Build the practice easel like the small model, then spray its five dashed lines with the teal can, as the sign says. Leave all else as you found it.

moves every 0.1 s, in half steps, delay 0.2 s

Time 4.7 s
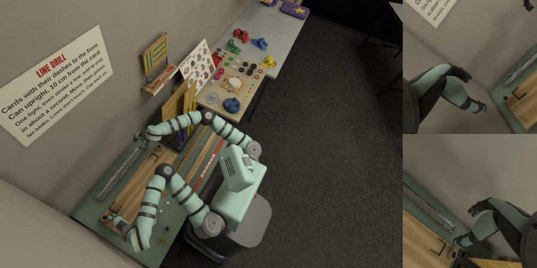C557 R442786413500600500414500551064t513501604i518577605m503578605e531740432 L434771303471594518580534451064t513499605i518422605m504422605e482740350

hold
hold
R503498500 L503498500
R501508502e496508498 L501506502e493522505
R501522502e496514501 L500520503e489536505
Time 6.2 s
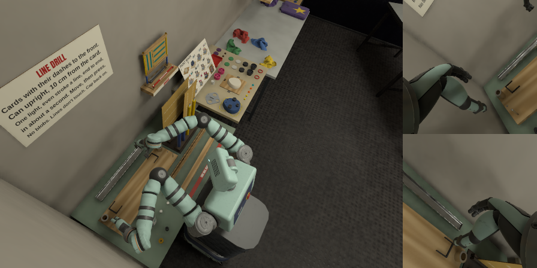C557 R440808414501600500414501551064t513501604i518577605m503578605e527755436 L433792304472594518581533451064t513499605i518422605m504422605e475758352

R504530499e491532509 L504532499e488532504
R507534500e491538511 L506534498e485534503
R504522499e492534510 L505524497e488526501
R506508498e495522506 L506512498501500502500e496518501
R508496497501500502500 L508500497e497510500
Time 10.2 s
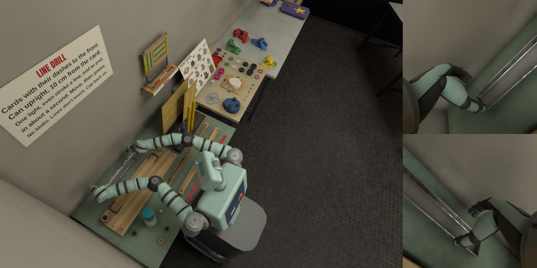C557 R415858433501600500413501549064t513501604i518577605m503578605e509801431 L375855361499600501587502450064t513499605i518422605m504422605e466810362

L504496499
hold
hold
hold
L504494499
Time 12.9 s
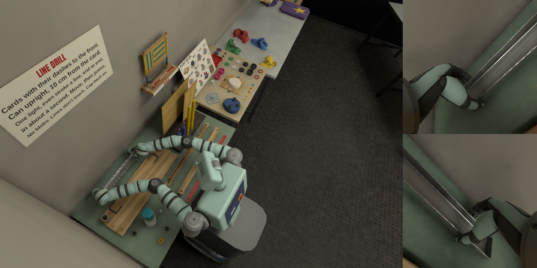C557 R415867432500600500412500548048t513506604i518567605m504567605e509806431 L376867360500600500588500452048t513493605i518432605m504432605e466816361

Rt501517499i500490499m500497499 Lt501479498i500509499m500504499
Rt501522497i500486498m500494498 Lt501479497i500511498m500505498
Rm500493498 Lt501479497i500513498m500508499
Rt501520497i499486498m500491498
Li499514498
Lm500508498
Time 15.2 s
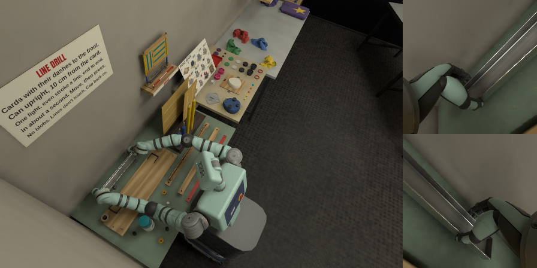C557 R415862432500600500412500547045t513508604i518565605m503566605e510803432 L376862360500600500588500452045t513491605i517434605m503433605e461847336

R580474454 L578472451e519550465
R587484449 L585482448e523554452
R585488450 L583488447e520546445
R567506460 L565506460
R476500514500500500500 L500492500501500502500
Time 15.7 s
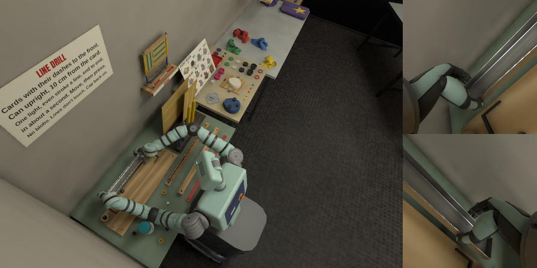C557 R432852423499600500412499547045t513508604i518565605m503566605e518786444 L392852350499600500588501452045t513491605i517434605m503433605e465857328

Rt496520497m501494499 Lt506479497i500512498
hold
hold
hold
hold
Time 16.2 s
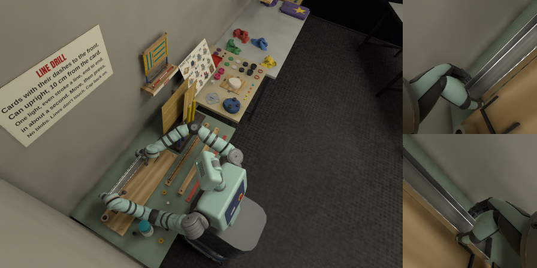C557 R433852422499600500412499548045t513508604i518565605m504566605e518785444 L393851350498600501588502452045t513492605i518434606m503434605e465857327

R502488513 L500488514
R500480527 L500478527
R501476533t501520497m500492498 L501474533
R501476533 L501474533
R500474532 L501474533
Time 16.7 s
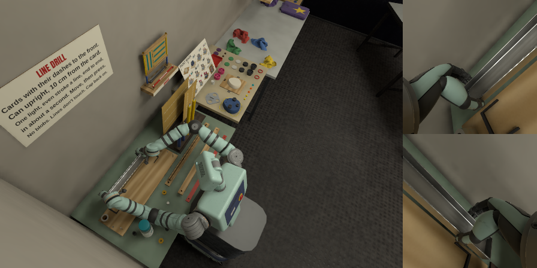C557 R433849425498600500412498548045t513508604i518565605m504566606e519784445 L393849353498600501588502452045t514492605i518435606m504434605e464855329

R500476532 L500476532
R500476532 L500476532
R500476532 L500476532
R500476532 L500474532
R501476529 L502476530e494478516
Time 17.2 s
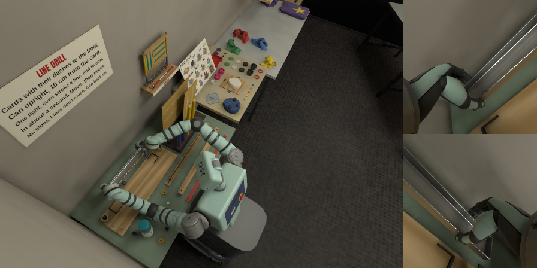C557 R432843435498600500412498548045t513508604i518565605m504566605e523782449 L392843363498600501588502452045t513492605i518435606m504434605e462849336

R503484518 L503484518t501478497i499512498
hold
hold
hold
L503494500
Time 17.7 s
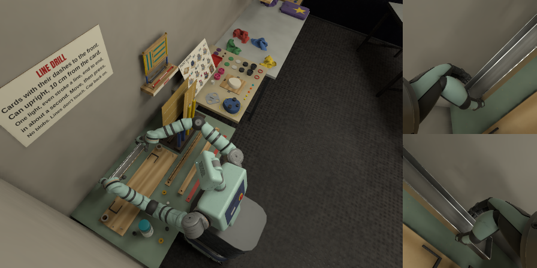C557 R431840440498600500412498548045t513508604i518565605m504566605e524782450 L392839368498600501588502452045t513491605i518434606m504434605e462846338

L503494500
R500496497 L502496496 B500499500
R500496493 L500496493 B500497500
R499496491 L499494491 B500495500
R498496490 L499494488 B501494499
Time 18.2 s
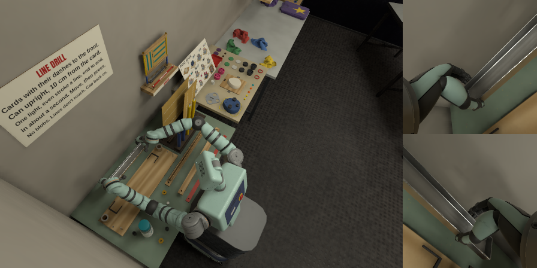C557 R431840440498600500412498548045t513508604i518565605m504566605e524782450 L391839368498600501588502452045t513491605i518434606m503434605e462846338

R495496486 L496496483 B501492499
R492496481500498500500 L493496480 B500490499
R491496477 L492494479 B500489499
R493494476 L493492476 B501488499
R490494472 L490494472500498500500 B501486499
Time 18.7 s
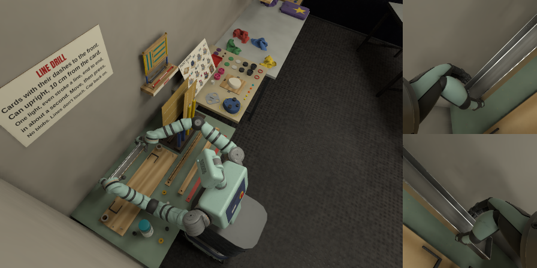C557 R431840440499600500412499547045t513508604i518565605m504566605e523782451 L391840368498600501588502452045t513491605i518434606m503434605e462846340

R488496472 L488498472 B501485499
R488498472 L489496471 B501485499
R488496472 L488494469e490496482 B501485498
R488496469 L488494469 B500484498
R488496469500498500500 L488494469 B500484499
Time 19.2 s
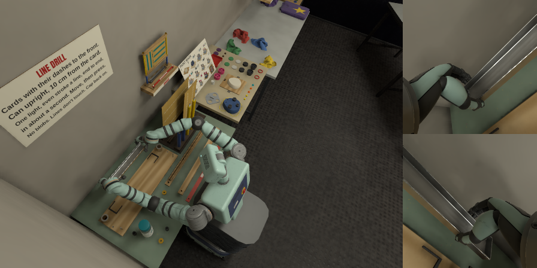C557 R431840440499600500412499548045t513508604i518565605m504566605e523783452 L391839368498600501588502452045t513491605i518434606m503434605e464845344

R489494471 L490494468 B501484499
R488496472 L489494471 B501485499
R487498475 L489496474498498501500 B501486499
R489496474 L489496474 B501487499
R493494476 L493496476 B501488499
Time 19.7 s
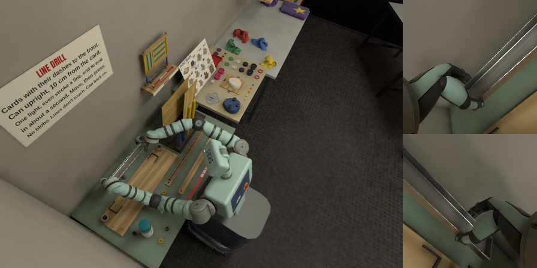C557 R431840440499600500412499547045t513508604i518565605m504566605e524785452 L391839368498600501588502452045t513491605i518434606m503434605e466843347

R495496479 L495494479 B500489499
R495496482 L495494482 B500490499
R497496485 L496494483 B500492499
R498496490 L498496490 B500494499
R499496491 L499496491 B500496500
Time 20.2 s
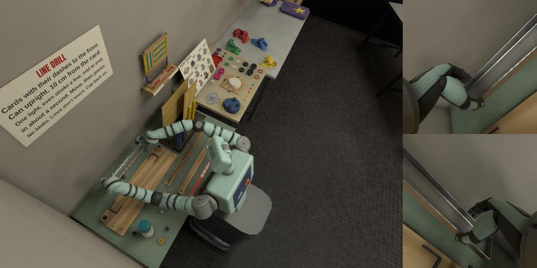C557 R431840440499600500412499548045t513508604i518565605m504566605e524787451 L392839368498600500588502452045t513491605i518434606m503434605e467842351

B501497500
hold
hold
hold
R506496498
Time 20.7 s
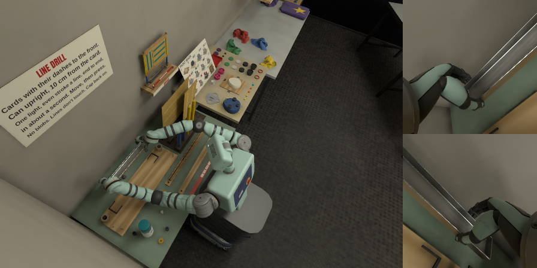C557 R431840440499600500412499548045t513508604i518565605m504566605e525788451 L391839368498600500588502452045t513491605i518434606m503434605e468842352

hold
hold
hold
L503494500e505490531
Le511478565
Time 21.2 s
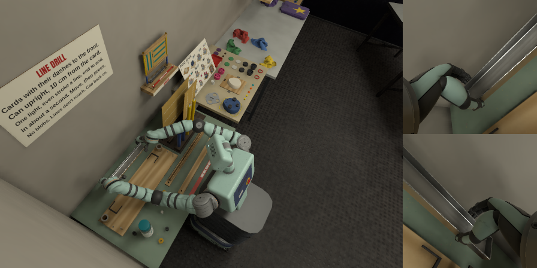C557 R431840440499600500412499548045t513508604i518565605m504566605e525788451 L391839368498600500588502452045t513491605i518434606m503434605e468842352

Le517464581
L506494501e519452582
Le518442578
Le518434571
Le517424559
